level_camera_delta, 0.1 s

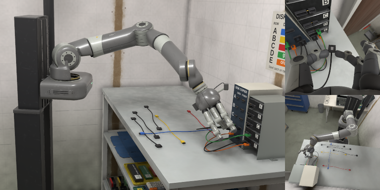R 363 482 1365, 60 76 -25, -26 -11 -96, 16, tips 0 -22 158, 30 94 176, 0 17 160, -30 95 176. Base. Camera 613, 1 26 97, 100 -5 0

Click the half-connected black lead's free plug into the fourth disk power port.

R518510518502473499485t500510495i500500500m500485492r500500499 B500500500
